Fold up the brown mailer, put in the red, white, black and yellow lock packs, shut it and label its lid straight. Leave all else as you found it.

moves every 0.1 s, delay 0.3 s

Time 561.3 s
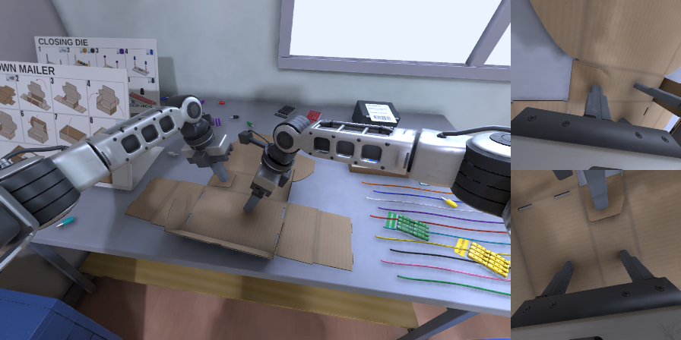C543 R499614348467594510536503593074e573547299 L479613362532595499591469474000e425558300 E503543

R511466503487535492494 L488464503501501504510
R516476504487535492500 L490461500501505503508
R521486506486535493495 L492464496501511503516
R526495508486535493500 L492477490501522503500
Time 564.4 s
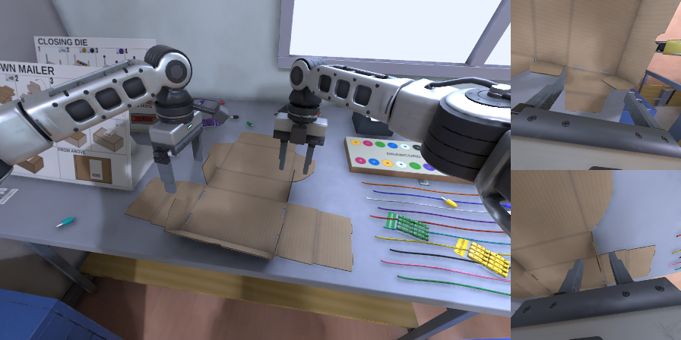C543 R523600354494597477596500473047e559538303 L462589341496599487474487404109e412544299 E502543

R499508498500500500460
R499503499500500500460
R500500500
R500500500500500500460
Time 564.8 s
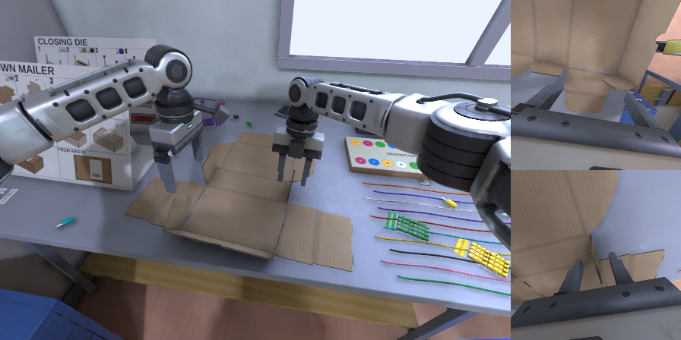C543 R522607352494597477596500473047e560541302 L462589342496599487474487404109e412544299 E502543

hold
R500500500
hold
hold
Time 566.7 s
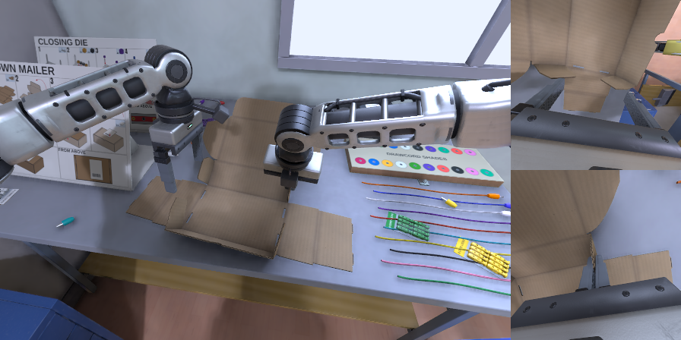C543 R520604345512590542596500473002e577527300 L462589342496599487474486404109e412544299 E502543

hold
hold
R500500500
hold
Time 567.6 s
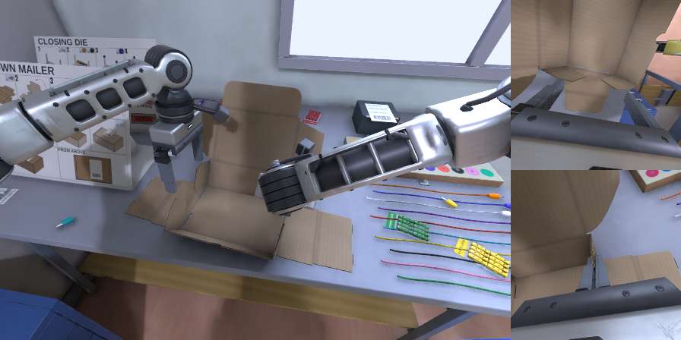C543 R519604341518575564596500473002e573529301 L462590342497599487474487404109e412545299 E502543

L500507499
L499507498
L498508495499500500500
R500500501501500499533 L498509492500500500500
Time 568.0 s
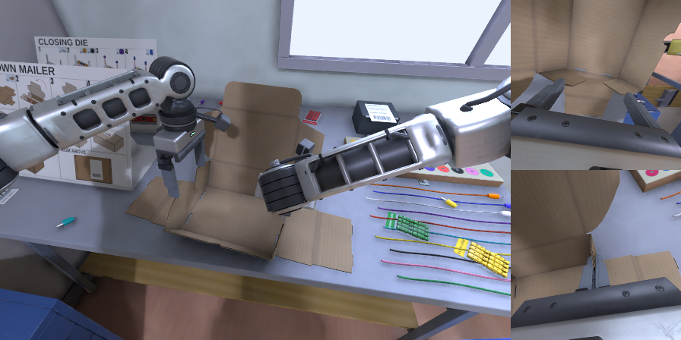C543 R519604341518575564596500473002e573529301 L462594342497599488473488404108e412546299 E502543

L497510490501501500500
R499497498 L497511492501501500500
R498491492 L498512494500500499500
R496481484e502486499 L499513496499500500497
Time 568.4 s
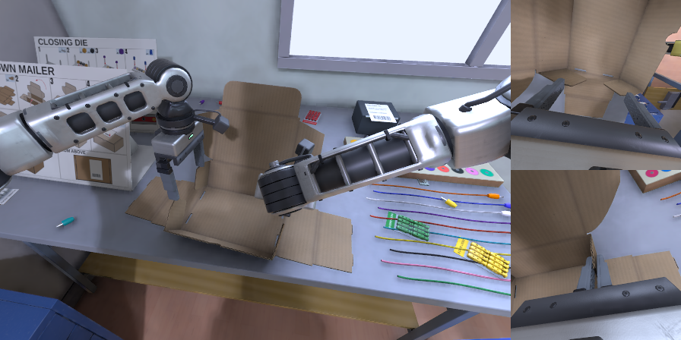C543 R519604341518574564596500473035e573529301 L462594341498600492473492404109e408547297 E502543

R495471474499500501500e501479498 L499514498498500501500
R508472472491500502490 L499516499497500501488
R532485477479500505500 L499518498
R549500481472501508481 L499519498496501501483
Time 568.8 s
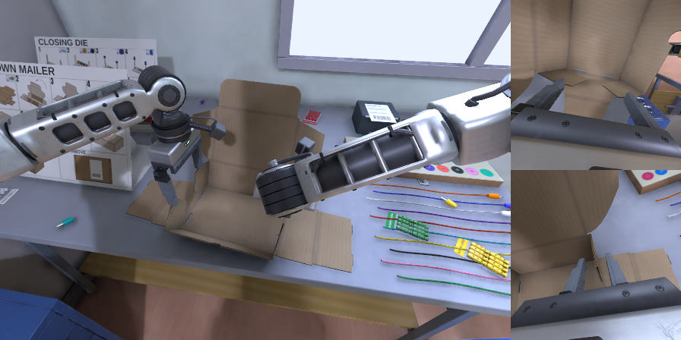C543 R518597336518574564596500473035e573523301 L461595340499600498473498404106e406548296 E502543

R553510482471501509500 L499522498
R550519482474500507493 L499521498497500501487
R546529483478500506500e537512471 L499524498
R542533483482500505491 L499522498496500501490
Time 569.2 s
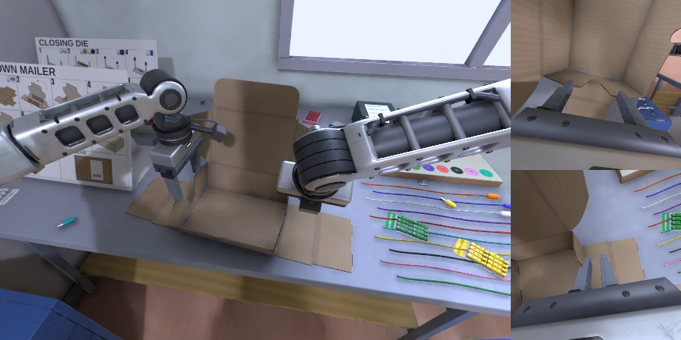C543 R532593326511592539596500473016e597521290 L461597341500600499473499404074e406549296 E502543

R537532485485500504500
R527528488488500503500 L499518498497500501492
R515525494493500501500
R505521499
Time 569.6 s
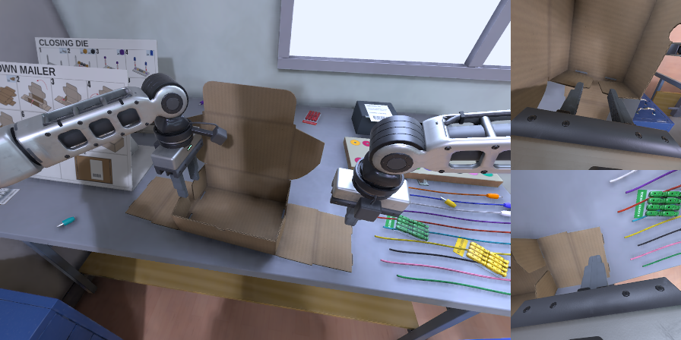C543 R552604317502600509596501473000e611527278 L461599341500600499473499404045e407549296 E502543

R501519501
R499513501
R499506502
hold
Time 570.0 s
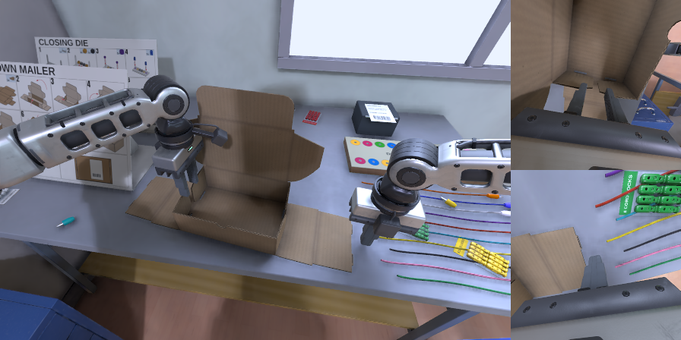C543 R558614315500600500596500473000e612531277 L461599341499600498473498404033e407549296 E502543

hold
R497502502 L499513499500500500500
R494502502 L500511499502500499500
R491502503 L500511499
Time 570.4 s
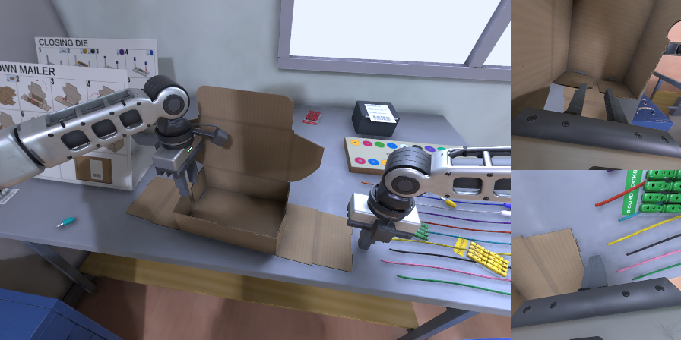C543 R558616315500600500596500473000e612532278 L461599341499600498473498404033e407549296 E502543

R489502503
R490502503
R491502503
hold
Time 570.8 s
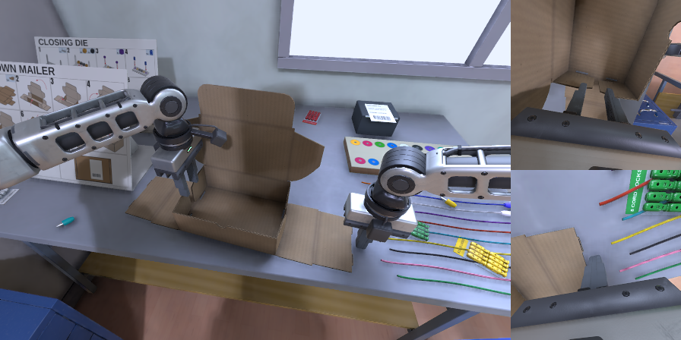C543 R556616315501600500596499473000e610532279 L462599341500600501473501404034e406549295 E502543

R496501502
R496498502
R496493502500500502500e501494500
R496487502501500506500
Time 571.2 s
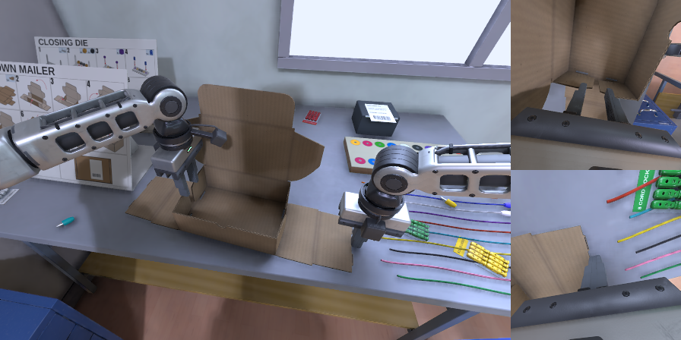C543 R554616315501600500596499473000e609532280 L462599341500600501473501404034e406550295 E502543

R495483502503500511500
R494483503505500517500
R493484503506500521500
R493485503506500522500
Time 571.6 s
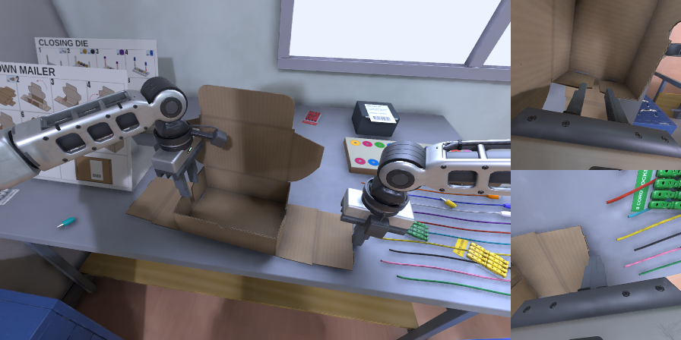C543 R554612315493600502596507472000e612531277 L462600341500600501473501404034e406550295 E502543

R492486503506500522500
R491485503507500523500
R489484503507500523500
R487482504506500522500
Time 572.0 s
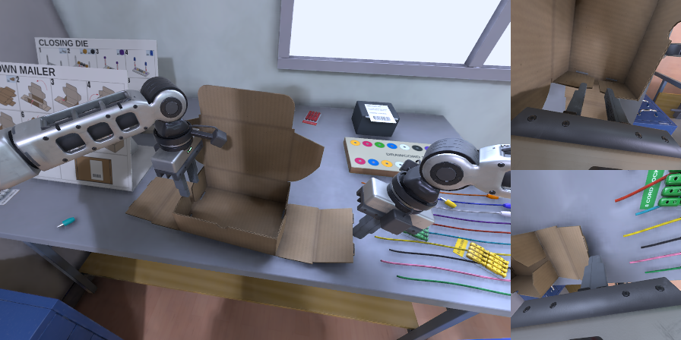C543 R551606316463593510589538474000e621533264 L462600341501600501473501404034e406550295 E502543

R485480505506500521500
R481478507506500520500
R478477508505500519500
R476478508504500514500
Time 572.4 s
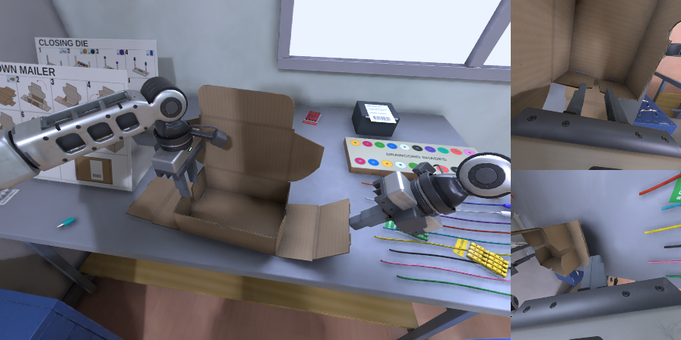C543 R547598317436574518571567479000e625536254 L462600341501600501473501404034e406550295 E502543

R474481508503500509500
R471487509e493498519
R472495509e490496524
R478509508498500496500e489494525
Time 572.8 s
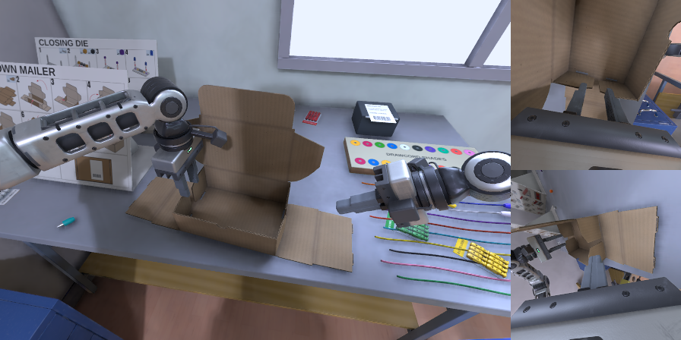C543 R536588320421558523555582484000e624538255 L462600341501600501473501404034e406550295 E502543

R485522505497501492510e488495524
R494528502498500492509
R502527501499500495538
R506524499499500497500
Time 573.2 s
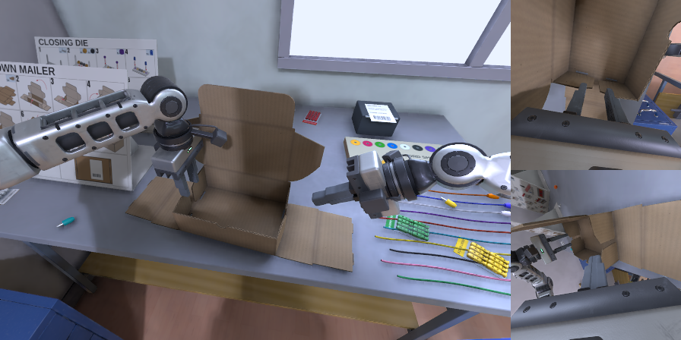C543 R526591323424562522559579483000e620535266 L462599341501600501473501404034e406549295 E502543

R506518499499500497540
R503510500499500498522
R501504501
R500501501500500500500
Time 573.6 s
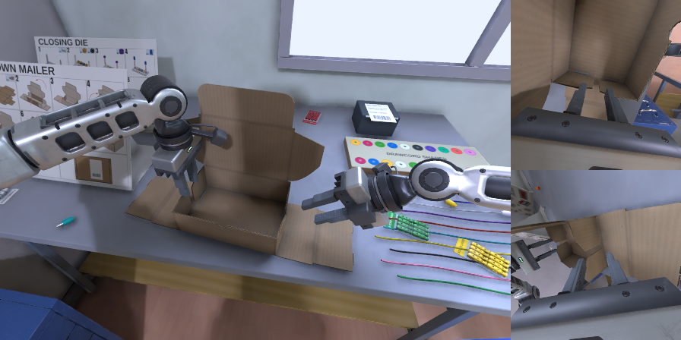C543 R528600323428567521564575482059e618537268 L462599341501600501473501404034e406549295 E502543

hold
hold
R507503498498500494491
R517506495496500487470
R529510492493500477500
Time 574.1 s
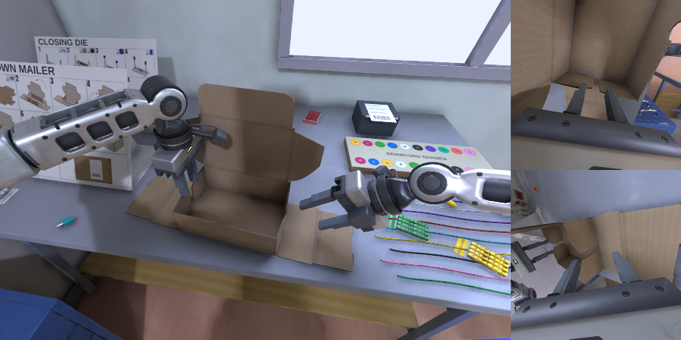C543 R528601323429567520564574482060e618538268 L462599341501600501473501404034e406549295 E502543

R540513489491500469480e495473508
R546513487490500465500e490474513
R547513488490501465491e488480515
R537515491491501471500
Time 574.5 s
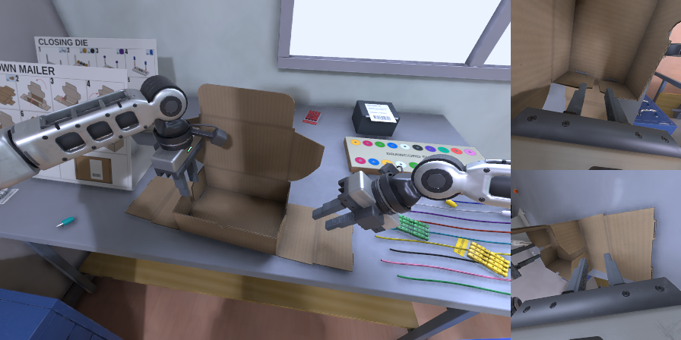C543 R538604320448584515581554477017e617529270 L462599341501600501473501404034e406549295 E502543

R524517494493500479500
R511519497496500487500e491509513
R502519500498500493500
R496513502
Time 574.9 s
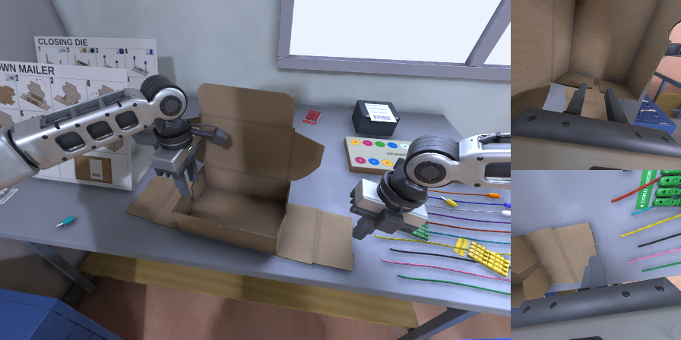C543 R555610315490599503595510472000e612524277 L462599341501600501473501404034e406549295 E502543

R492506503
R491502503
R491502503
R493502502500500500500
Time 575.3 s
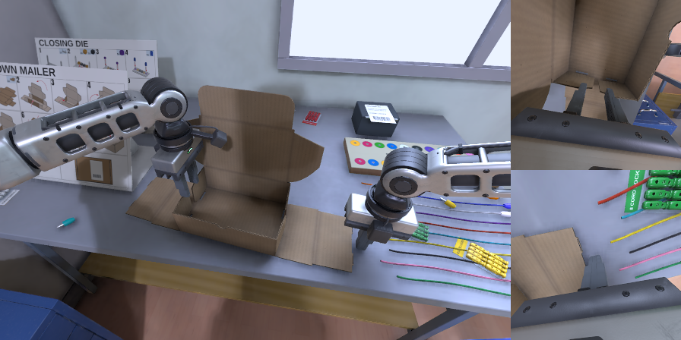C543 R556617315500600500596500472000e609528280 L462600341501600501473501404034e406550295 E502543

hold
hold
R496497502
R495491502500499503500
